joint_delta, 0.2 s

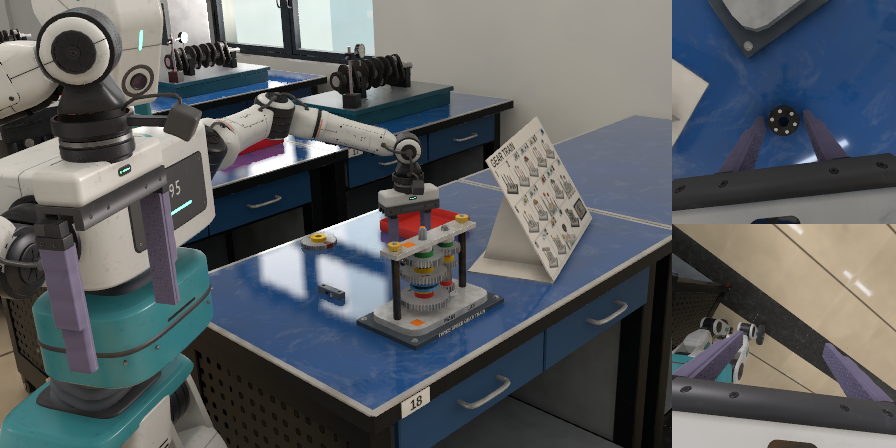R joints -3 122 33 101 -52 108 -153, 333 -384 398, 0 0 -100, 0 -100 0, 128. L joints 55 92 -75 72 -82 71 -73, 318 672 27, 0 0 -100, -79 -62 0, 61. Torso joints 356. Base. Camera 769 -944 731, -34 88 -34, 94 34 -6

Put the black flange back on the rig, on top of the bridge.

L495497496497502490499500 B500500500
